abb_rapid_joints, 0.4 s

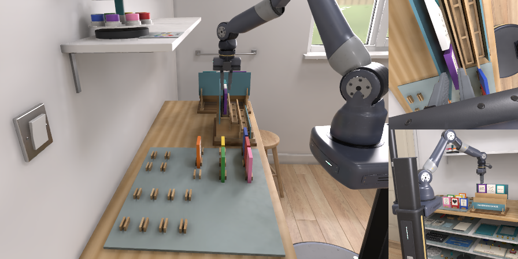R joints 47 42 72 1 65 -131, 415 -382 246, 2 0 -100, -99 12 -2, 18. Torso joints 591. Base. Camera 595 812 581, -3 -91 -40, -100 5 -2
MoveAbsJ [47.4,42.4,71.7,0.9,65.3,-131.0], vmax, fine, tool0;
g_MoveTo 18.3;
Set_torso [590.7];
Set_base [0.0,0.0,0.0];

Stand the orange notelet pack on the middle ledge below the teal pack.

MoveAbsJ [43.2,39.7,72.8,0.8,66.8,-126.7], vmax, fine, tool0;
g_MoveTo 27.4;
Set_base [-0.1,0.0,0.0];
